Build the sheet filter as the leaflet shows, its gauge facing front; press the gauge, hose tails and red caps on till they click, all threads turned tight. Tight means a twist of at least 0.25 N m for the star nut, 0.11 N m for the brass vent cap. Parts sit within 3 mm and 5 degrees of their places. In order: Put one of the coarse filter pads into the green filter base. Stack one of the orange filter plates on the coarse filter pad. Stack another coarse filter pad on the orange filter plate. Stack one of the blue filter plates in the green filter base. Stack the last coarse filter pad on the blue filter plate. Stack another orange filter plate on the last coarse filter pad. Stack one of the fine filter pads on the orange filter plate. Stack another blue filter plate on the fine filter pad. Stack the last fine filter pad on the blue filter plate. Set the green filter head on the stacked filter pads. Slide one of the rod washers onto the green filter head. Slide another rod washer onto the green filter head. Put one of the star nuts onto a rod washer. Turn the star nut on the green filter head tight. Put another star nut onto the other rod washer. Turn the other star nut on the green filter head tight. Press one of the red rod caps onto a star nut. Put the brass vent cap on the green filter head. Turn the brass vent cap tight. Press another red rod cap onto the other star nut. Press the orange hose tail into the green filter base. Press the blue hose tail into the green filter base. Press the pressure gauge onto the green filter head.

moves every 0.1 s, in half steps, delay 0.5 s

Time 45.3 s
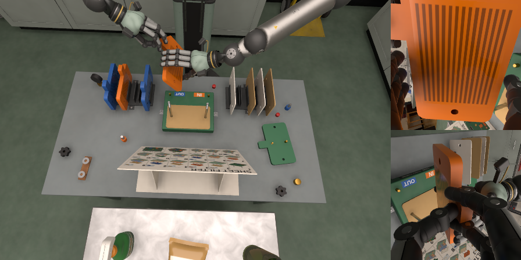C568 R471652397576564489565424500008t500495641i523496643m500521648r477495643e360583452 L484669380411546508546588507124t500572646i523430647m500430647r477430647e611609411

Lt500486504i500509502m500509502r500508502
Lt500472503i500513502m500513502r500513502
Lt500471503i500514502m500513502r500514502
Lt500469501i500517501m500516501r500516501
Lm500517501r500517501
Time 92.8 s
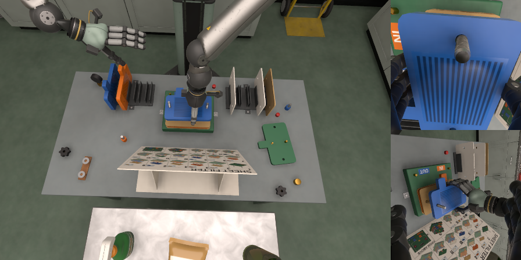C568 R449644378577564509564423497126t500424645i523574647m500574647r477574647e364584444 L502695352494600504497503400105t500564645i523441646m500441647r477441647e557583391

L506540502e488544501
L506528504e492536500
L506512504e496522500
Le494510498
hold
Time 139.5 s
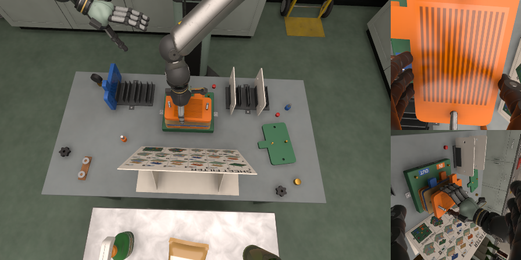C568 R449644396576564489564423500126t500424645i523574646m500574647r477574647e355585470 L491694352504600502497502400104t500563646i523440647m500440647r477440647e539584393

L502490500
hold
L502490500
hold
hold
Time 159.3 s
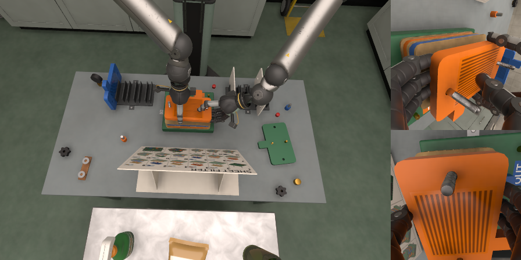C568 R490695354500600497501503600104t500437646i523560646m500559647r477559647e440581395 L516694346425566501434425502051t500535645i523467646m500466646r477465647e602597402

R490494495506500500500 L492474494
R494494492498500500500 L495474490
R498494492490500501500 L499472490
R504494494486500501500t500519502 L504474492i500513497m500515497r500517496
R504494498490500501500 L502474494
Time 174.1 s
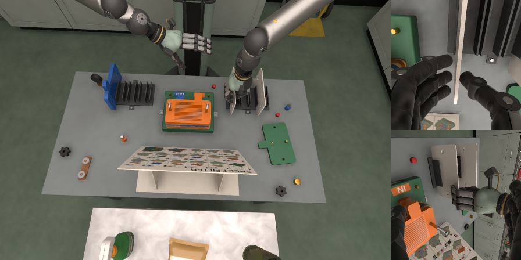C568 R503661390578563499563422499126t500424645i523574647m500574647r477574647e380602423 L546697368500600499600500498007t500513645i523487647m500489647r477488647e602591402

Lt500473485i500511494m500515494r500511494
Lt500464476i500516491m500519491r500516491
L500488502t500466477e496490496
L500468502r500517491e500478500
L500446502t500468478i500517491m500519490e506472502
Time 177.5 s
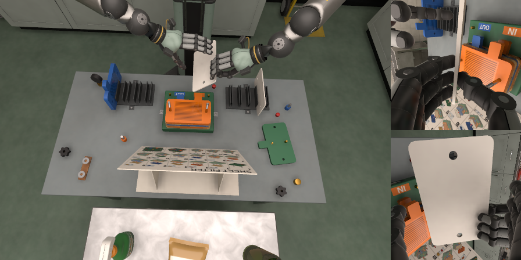C568 R503661390578563499563422499126t500424645i523574647m500574647r477574647e380601423 L521660369422563501563578498000t500508644i523493646m500493647r477493646e628593424

R532520502499500512500
R526520503
R520516501
R508510502 Lt500469479i500518490m500519491r500518490
R500502504
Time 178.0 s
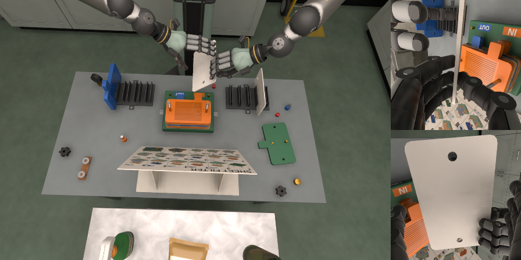C568 R507663390574568499568426499126t500424645i523574647m500574647r477574647e383601419 L521660369422563501563578498000t500508644i523493646m500493647r477493646e628593424

hold
hold
R500498502
hold
Rt500503500i500497500m500497500r500497500
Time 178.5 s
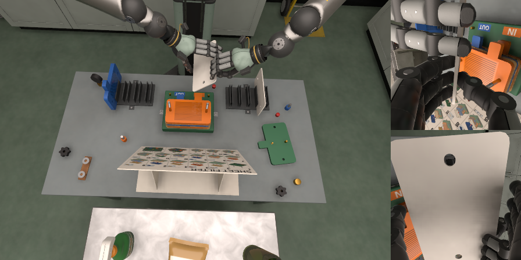C568 R512668390571571499571429499126t500424645i523574647m500574647r477574647e391603414 L521660369422563501563578498000t500508644i523493646m500493647r477493646e628593424

Rt500507500i500493500m500493500r500493500
Rt500510500i500490500m500490500r500490500
Rt500511499i500490499m500490499r500490499
Rt500510499i500491499m500491499r500491499
Rt500501501i500502500m500501500r500501500
Rt500508504i500499502m500499502r500499502
Rt500517505i500494503m500495503r500495503
Rt500519504i500491502m500492502r500492502
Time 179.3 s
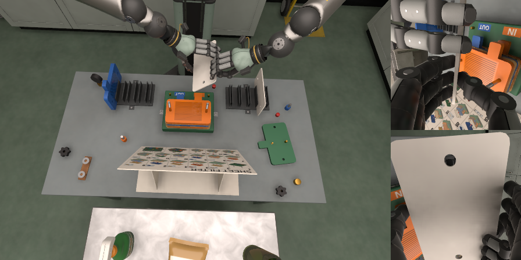C568 R512668390571571499571429499115t500432645i523565647m500565647r477565647e391603414 L521660369422563501563578498000t500508644i523493646m500493647r477493646e628593424

Rt500520502i500488501m500489501r500489501
Rm500489501
Ri500489501
hold
hold
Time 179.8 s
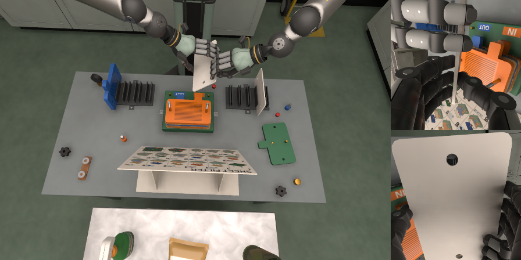C568 R512668390571571499571429499109t500436647i523563648m500563648r477563648e390603414 L521660369422563501563578498000t500508644i523493646m500493647r477493646e628593424

hold
R498498502
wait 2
R498498502 Lt500483492i500510496m500510496r500510496
Lt500501500i500501500m500501500r500501500
Li500499500m500499500r500499500
hold
Lt500500499i500499499m500499499r500499499
L500498502r500499499
R498498502 L512486503t500504500i500495500m500495500r500495500
L530470502t500509500i500491500m500490500r500491500
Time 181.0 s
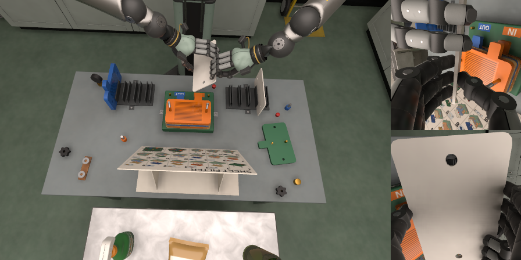C568 R512668390571571499571429499108t500436646i523562647m500562647r477561647e390603414 L521659369422563501563578498000t500510645i523492647m500492647r477492647e628593424

L548466502t500513500i500488500m500487499r500489500
R498498502500498500500 L562468499t500513500i500488500m500488499r500488500
R493496490494486506500 L570480498t500513500i500488500m500489500r500488500
R487496477489472513500 L572492498t500512500i500488500m500489500r500488500
R484496467485462517500 L560498499t500513500i500488500m500488500r500488500
R482496463483456519500 L546500500t500513500i500488500m500488500r500488500
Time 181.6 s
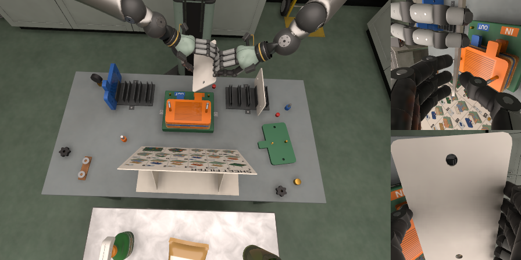C568 R512668390571571499571429499108t500436646i523562647m500562647r477561647e390603414 L526656369422563501563578498012t500515645i523485646m500485647r477486646e629592426

R480494463483454519500 L526498501t500513500i500488500m500488500r500488500
R478496465483456519500 L506498504t500513500i500488500m500488500r500488500
R478496463483456519500 Lt500513500i500488500m500488500r500488500
R480498465483456519500 Lt500513500i500488500m500488500r500488500
R482498465481456519500e567444474 L498498502t500513500i500488500m500488500r500488500
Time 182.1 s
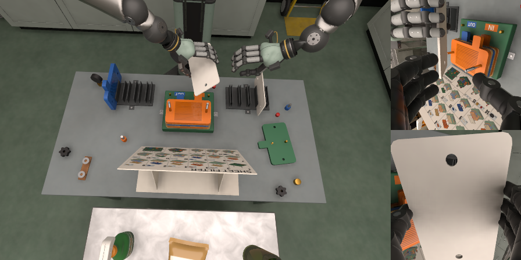C568 R509668384563577508574437522108t500436646i523562647m500562647r477561647e395598410 L544653369422563501563578498047t500533645i523468646m500468646r477469646e635589435

R482500465481456521500 Lt500513500i500488500m500488500r500488500e498496494
R480504465481456521500 Lt500513500i500488500m500488500r500488500
R480508467483456519500 Lt500513500i500488500m500488500r500488500
R478512469483456519500 Lt500511500i500488500m500488500r500488500
R480514467481456519500 Lt500511500i500491500m500490500r500488500
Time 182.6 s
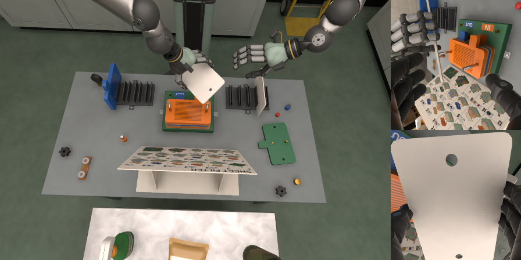C568 R504668374544588517565456562108t500436646i523562647m500562647r477561647e409585401 L546653369422563501563578498081t500550645i523450647m500451647r477451647e636589437

R480518467481458519500 Lt500507501i500492500m500492500
R482522469483458519500 Lt500507500i500496500
R482522471485462517500 Lr500499500
R485522477487468513500 Lt500502499
R487526483489476511500
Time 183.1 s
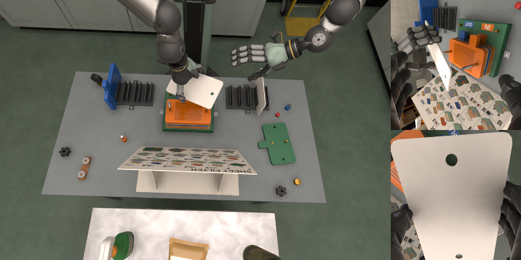C568 R498671364520597515538479590108t500436646i523562647m500562647r477561647e427573397 L546653369422563501563578498117t500568645i523432647m500432647r477433647e636588437

R491530490492486506500
R496520498496494502500
hold
hold
hold
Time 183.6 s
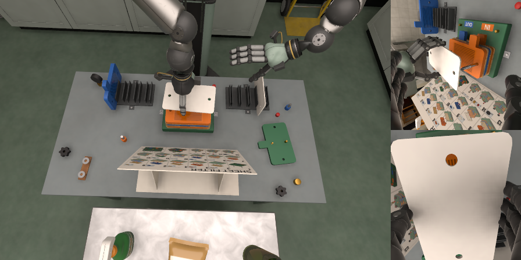C568 R494677355502600505506495600108t500436646i523562647m500562647r477561647e440570397 L546653369422563501563578498126t500575645i523426647m500426647r477426647e636588437

R496502502498500500500
R496508502496498500500
R498512502
R498512502
R498510502
R498510504
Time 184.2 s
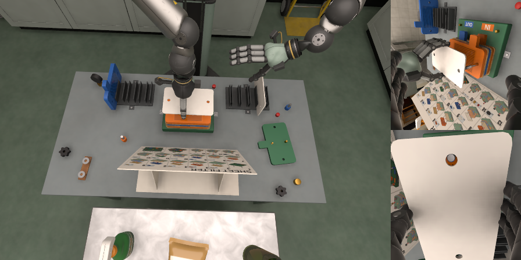C568 R493681354500600502501498600108t500436646i523562647m500562647r477561647e443572396 L546653369422563501563578498126t500575645i523426647m500426647r477426647e636588437

R498506504
hold
hold
hold
R498502502
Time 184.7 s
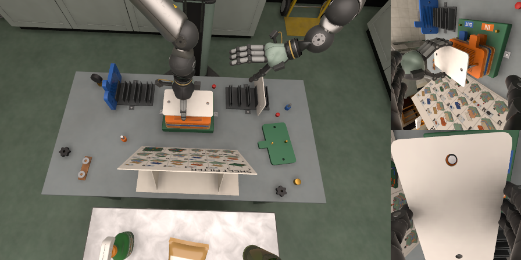C568 R493684354500600501501499600108t500436646i523562647m500562647r477561647e443574396 L546653369422563501563578498126t500576645i523426647m500426647r477426647e636588437

R498512502
R498550502
R498580502
R496566504
R498532502e504538500
R496514502
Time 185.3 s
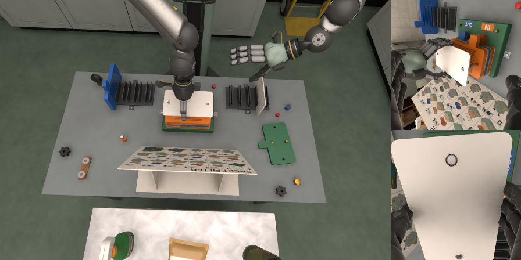C568 R493686354500600501501499600108t500436646i523562647m500562647r477561647e443575396 L546653369422563501563578498126t500576645i523426647m500426647r477426647e636588437

R496512504t500518502i500489502
R498506504
hold
hold
hold
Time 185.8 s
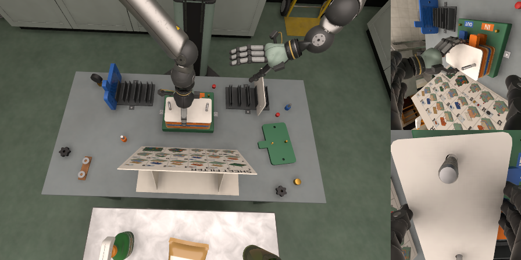C568 R493700354500600501500499600108t500436646i523562647m500562647r477562647e445586395 L546653369422563501563578498126t500576645i523426647m500426647r477426647e636589437

Rt500509502i500495501m500495501r500495501
Rt500500501i500500501m500500501r500500501
Rt500499500i500501500m500501500r500501500
Rr500501500
Rt500499500i500501500m500501500r500501500
Ri500501500m500501500r500501500
Rt500495500i500505500m500505500r500505500
Rt500492500i500508500m500508500r500508500
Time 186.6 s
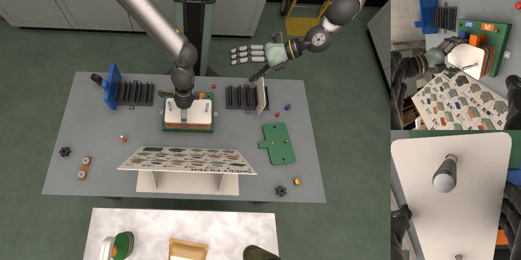C568 R493702354500600501501499600112t500433646i523564647m500563647r477563647e445587395 L546653369422563501563578498126t500576645i523426647m500426647r477426647e636589437

Rr500508500
Rt500496499
R498494502t500501499i500498499m500499499r500499499
R498474502t500505499i500494499m500494499r500494499
R498450502t500508499i500491499m500491499r500491499
R496426504t500510500i500490500m500490500r500490500
R496410504500502500500t500510500i500490500m500490500r500489500
R482410507500508500500t500509500i500489500m500490500r500489500
